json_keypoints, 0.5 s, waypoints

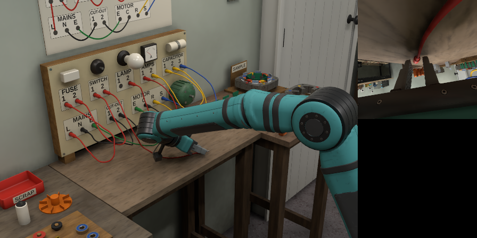R 722 -376 18, -47 -65 -60, 81 -59 0, 22. Base. Camera 294 852 723, 34 -84 -41, -93 -37 -3
{"arm": {"points": [778.8, -298.2, 90.1, 705.2, -363.7, 18.4, 739.3, -388.4, 18.3]}, "base": [0.0, 0.0, 0.000]}

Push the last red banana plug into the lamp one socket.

{"arm": {"points": [778.8, -298.4, 86.6, 714.2, -370.2, 14.7, 730.6, -382.0, 14.6]}}
